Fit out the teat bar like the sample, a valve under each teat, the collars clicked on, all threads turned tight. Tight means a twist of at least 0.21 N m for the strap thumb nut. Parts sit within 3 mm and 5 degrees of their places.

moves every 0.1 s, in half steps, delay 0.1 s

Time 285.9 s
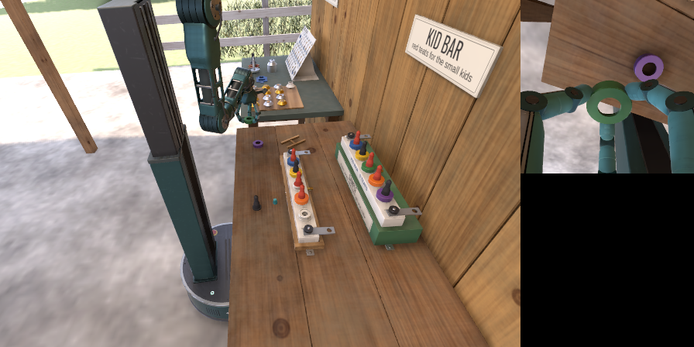C539 R482652544500600501486501401042t500473651i527515652m474515651e452614468

R558460424497534499500
R558478420497536499500
R558494415497536499500
R555502413497536499500
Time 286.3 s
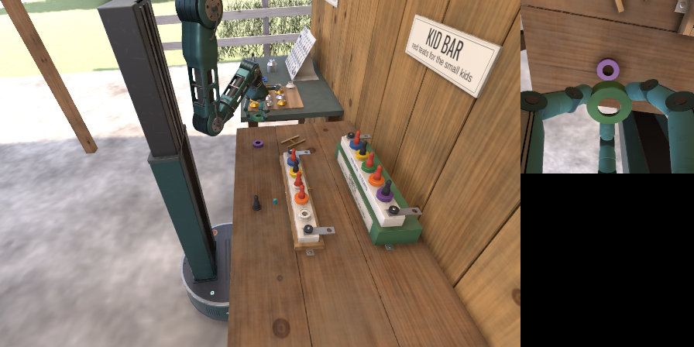C539 R494645527500600501461501408042t500473651i526515652m474515651e446613465

R552502412498536501500
R552502412499536498500
R550502411499536498500
R546502408497536499500
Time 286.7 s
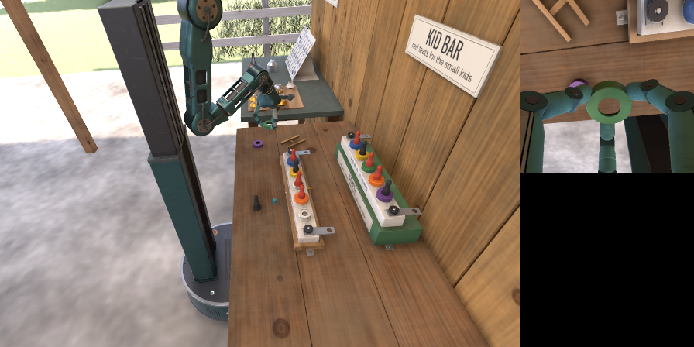C539 R506645507500600501438501422042t500473651i526515652m474515651e439613468

R543502407497536499500
R542504405497536499500
R540504404498536501500
R537502404498536501500
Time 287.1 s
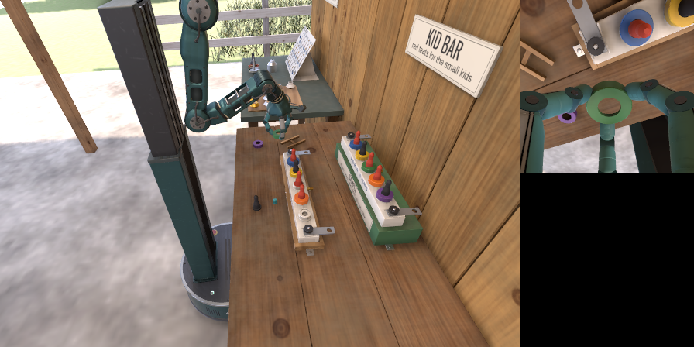C539 R515645487500600501419500442042t500473651i526515652m474515651e440613475

R534500403497536499500t500536478i453474461m547475462
R533502399497538499500
R528502399497538499500i453474461m547475462
R525502398498536501500i453474461m547475462
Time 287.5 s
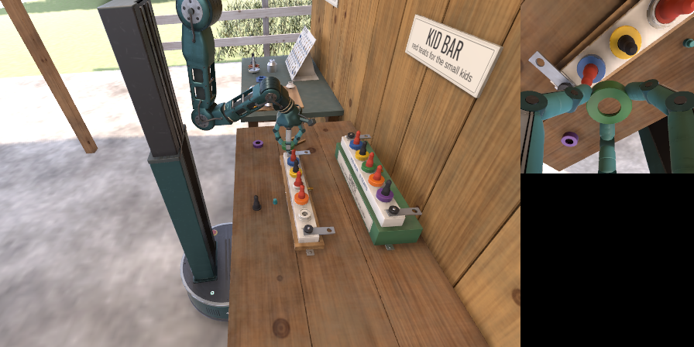C539 R522645466500600501406500467042t500473651i526515652m474515651e449614478

R524502399500534500500i453474461m547475462
R520500410499532498500i453474461m547475462
R515500426497526499500i453474461m547475461
R509502451498516501500i453474461m547475461
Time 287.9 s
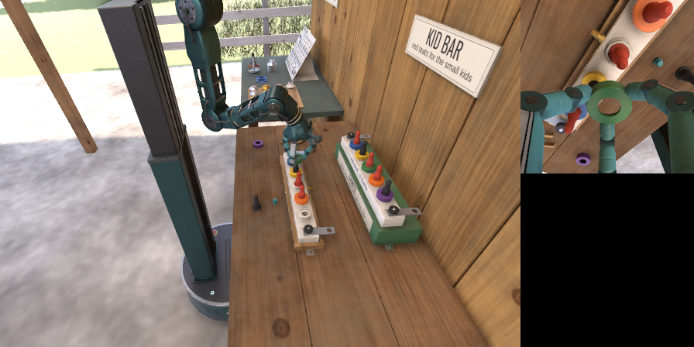C539 R526645445500600501400500491042t500473651i526515652m474515651e458615474

R503504474498508501500i453475461m547475462
R500510491i453475461m547475462
R500514500i453475461m547475461
R500512500i453475461m547475461
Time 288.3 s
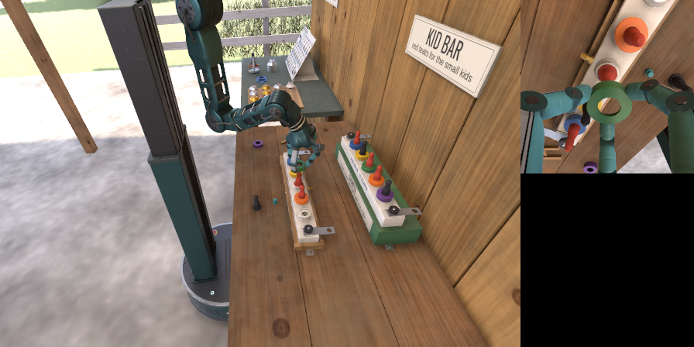C539 R527647440500600500400500496042t500473651i526515651m474515651e459615473

Ri453475461m547475461
R500500500i453475461m547475461
Ri453475461m547475461
R501502502i453475461m547475461
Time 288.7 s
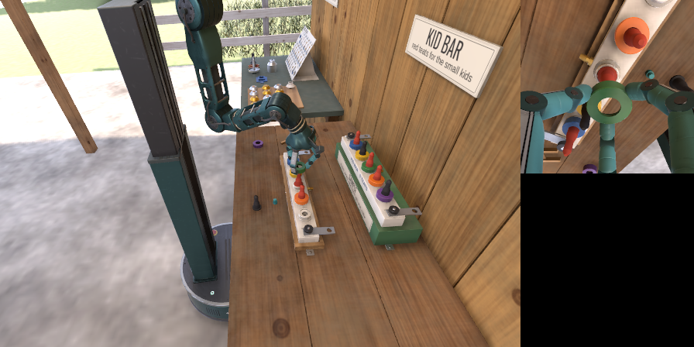C539 R527648440500600500400500496042t500473651i526515651m474515651e458615473

R503520501i453475461m547475461
R503538501i453475461m547475461
R503550501i453475461m547475462
R502554499t500536479i453475461m547475462
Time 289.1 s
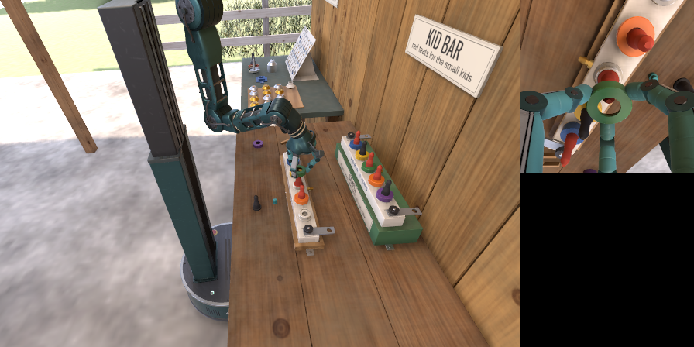C539 R527655440500600500400500496042t500473651i526515651m474515651e457615474

R500552500i453475461m547475462
R500544500499502498500i453475461m547476462
R500534500i453475461m547476462
R500528500i453475461m547476462
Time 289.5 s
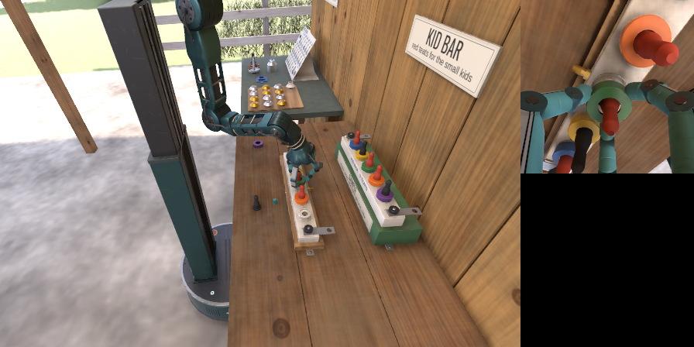C539 R528665440500600500400500497042t500473651i526515651m474515651e455615476

R500526500i453475461m547476462
R500524500i453475461m547476462
R500522500i453475461m547476462
R498524501i453476462m547476462
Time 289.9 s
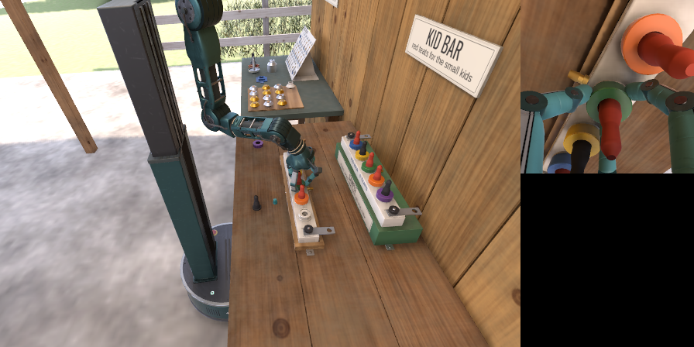C539 R528669440501600500400501497041t500473651i526515651m474515651e455615476

R501526502t500537477i455474464m546474463
R501526502
R500516500
R500506500
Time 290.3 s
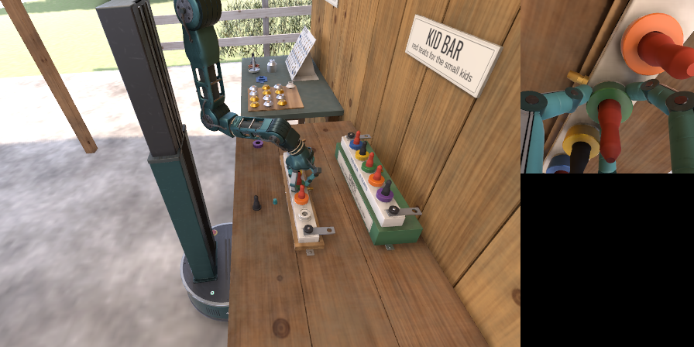C539 R527669440501600499400501497041t500473650i526515651m474515651e455615476

R500498500
R500492500
R500490500
hold
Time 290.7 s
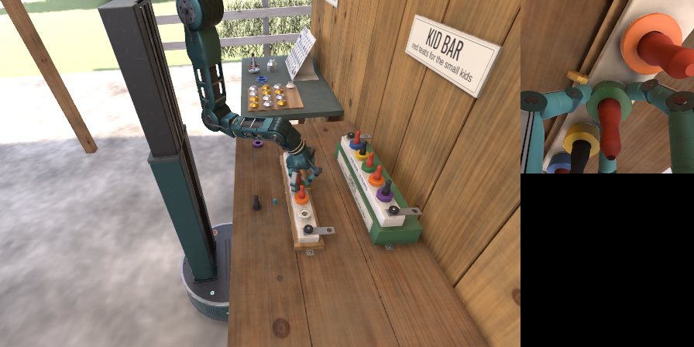C539 R527668440500600500400500497041t500473651i526515651m474515651e455615476

hold
hold
R501496502t500520491i473484486m527484486
R500498500t500499500i499500500m501500500
R500498500500498500500i501500500m499500500
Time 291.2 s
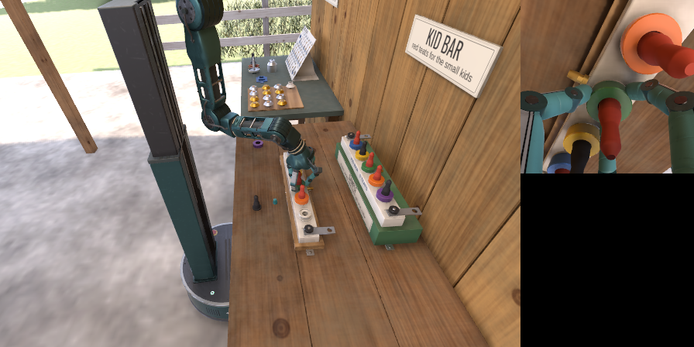C539 R528668440500600500400500497043t500472651i527516652m473515652e455615476

R500500500500496500500t500499500
R500500500500498500500t500499500i501500500m499500500
R500498500500502500500t500498500i501501500m499501500
R500488500t500493500i505503500m495503500
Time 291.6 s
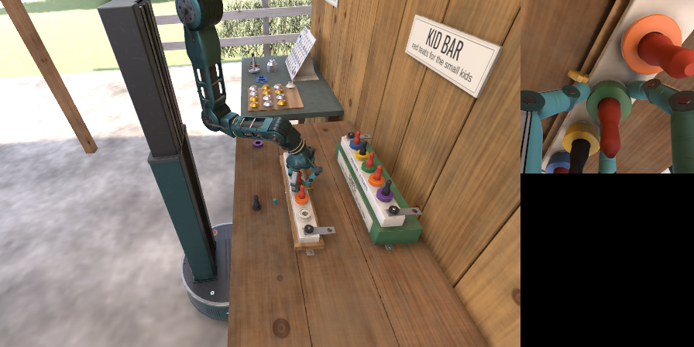C539 R528668440500600500400500496048t500469651i529517652m471517652e455615476

R498470501500502500500t500492501i506503500m494503500
R496446500i504502500
R492426497501504502500m498501500
R483420493501512502500
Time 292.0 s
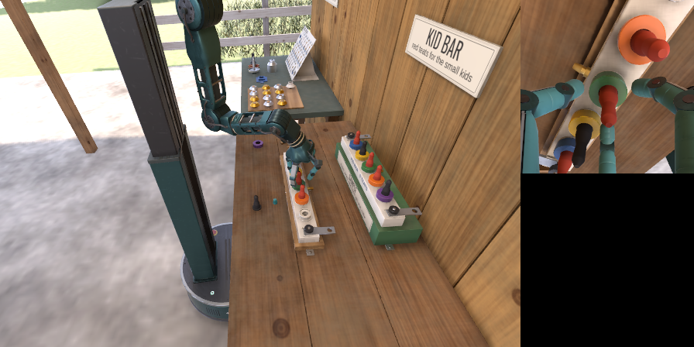C539 R527657440500600500400500498061t500462652i534520652m466520652e456615475

R473426491500520500500t500499500
R462450486500526500500
R454478483501530502500
R449508483501534502500
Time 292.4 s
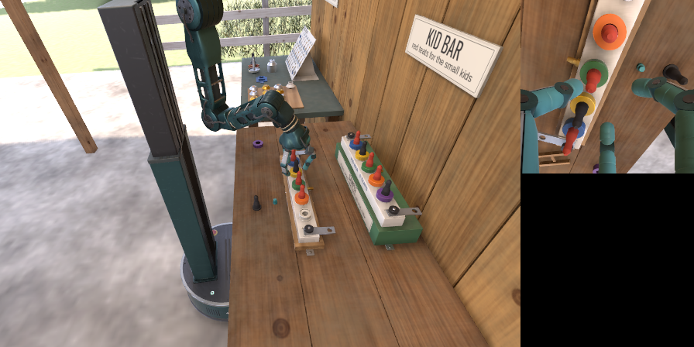C539 R519645437500600500401500517062t500461652i534520652m466520652e454615477

R449534483500534500500
R451556482500532500500
R455572482498530501500
R464576486498524501500
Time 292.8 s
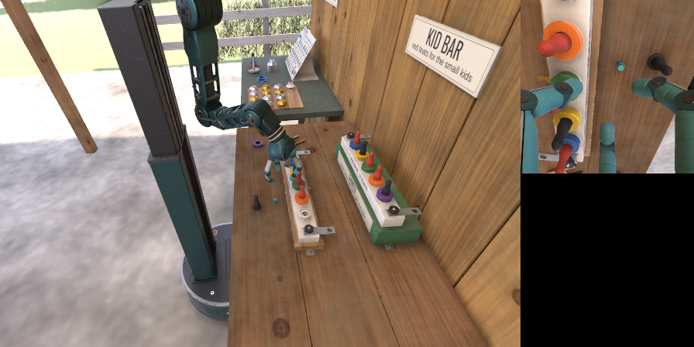C539 R508657433500600500409500541062t500461652i534520652m466520652e446613485

R476570492498516501500
R487552495500508500500
R495530498500504500500
R500514500
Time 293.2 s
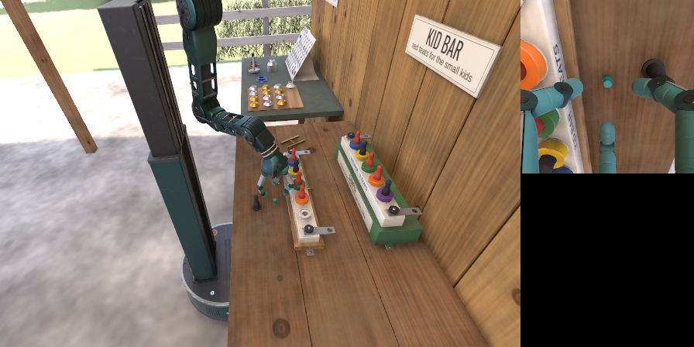C539 R505668432500600500412500548062t500461652i534520652m466520652e444613488

hold
R500500500
hold
R500504500t500502500i498499500m502499500
R500522500t500504500i496498500m504498500
